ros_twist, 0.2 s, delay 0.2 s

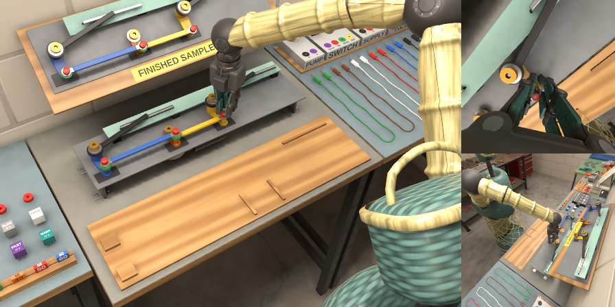R 801 -241 131, 0 0 -100, -91 -42 0, 16. Camera -17 416 1120, 51 -42 -75, -61 -79 3

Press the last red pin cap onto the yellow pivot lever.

twist: {linear: {x: 0.001, y: -0.005, z: -0.016}, angular: {x: 0.00, y: 0.00, z: 0.00}}
gripper: {position: 0.000}
